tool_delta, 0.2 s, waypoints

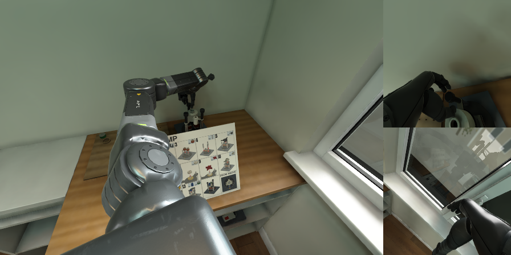R 498 176 -88, 0 100 0, 91 0 42, 96, tips 15 -12 123, 21 106 124, 4 106 125, -13 107 122, -28 104 102. L -18 475 761, 1 100 1, 60 0 -80, 40, tips 15 -19 124, 24 -75 125, 7 -74 125, -10 -40 66, -22 -40 59. Base. Head 65 41. Camera 1484, 0 65 76, 100 0 0

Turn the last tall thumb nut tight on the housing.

R500501500500500500500 L501500502500498453501t500500500i500500500r500500500l500500500 B500500500
